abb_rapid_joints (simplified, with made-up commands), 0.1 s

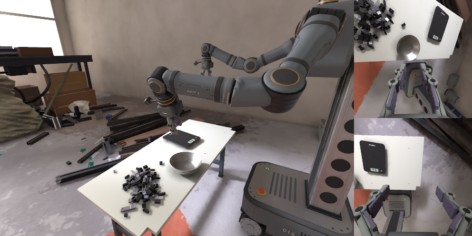R joints 56 0 59 0 -115 0, 641 -216 356, 0 0 -100, 0 -100 0, 106. L joints 12 56 79 84 -95 4, 471 431 279, 9 -47 -88, 15 -86 48, 34. Torso joints 498. Camera 113 950 553, 53 -77 -35, -83 -56 -2
T_ROB_R: MoveAbsJ [56.1,0.0,58.7,0.0,-114.7,0.0], v10, fine, tool0;
T_ROB_R: g_MoveTo 106.0;
T_ROB_L: MoveAbsJ [12.1,56.2,79.3,83.6,-94.5,3.6], v10, fine, tool0;
T_ROB_L: g_MoveTo 34.4;
Set_torso [497.6];

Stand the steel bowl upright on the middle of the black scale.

T_ROB_R: MoveAbsJ [55.9,0.0,59.0,0.0,-114.8,0.0], v200, fine, tool0;
T_ROB_L: MoveAbsJ [12.1,56.2,79.3,83.6,-94.5,3.5], v200, fine, tool0;
Set_torso [472.2];
